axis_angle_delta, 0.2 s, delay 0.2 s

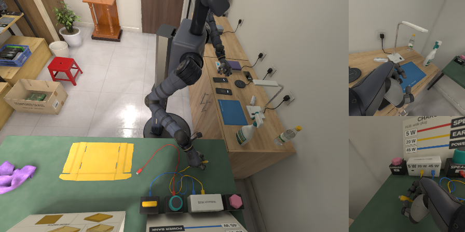R 296 -505 53, 71 21 -68, 28 -96 0, 2, tips 17 34 107, 18 57 109, 7 45 62, -10 43 55, -22 42 51. L 327 179 160, -9 -76 -64, -99 11 0, 13, tips 18 -27 106, 17 -67 108, 6 -44 74, -10 -40 66, -21 -39 60. Base. Camera 86 -864 917, -3 59 -81, 96 23 13

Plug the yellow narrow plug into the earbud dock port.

right position: 3.3 -1.8 0.3; rotation: -0.01 -0.14 -0.99 17.4; gripper: 0.0; thumb: 0.2 1.2 -0.6; index: 0.3 -1.2 -0.7; middle: 0.0 -0.1 0.1; ring: 0.0 0.0 0.0; little: 0.0 0.0 0.0
left position: 0.0 0.0 0.0; gripper: 1.3; thumb: 0.0 0.0 0.0; index: 0.0 0.0 0.0; middle: 0.0 0.0 0.0; ring: 0.0 0.0 -0.1; little: 0.0 0.0 -0.1
base: 0.0 0.0 0.0
